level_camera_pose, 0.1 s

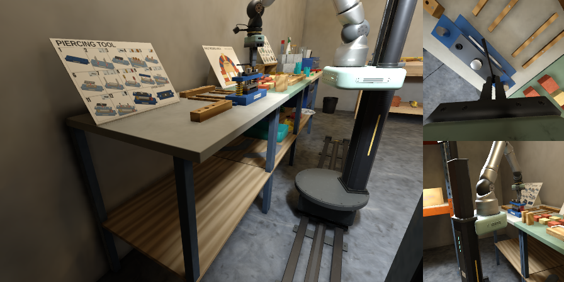R 197 39 1065, 0 100 1, -30 -1 96, 6. Base. Camera 1020, -1 38 93, 100 3 0
R549510516500600501470499596006 B500500500

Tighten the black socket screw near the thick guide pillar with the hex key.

R549510516500600500472500596005
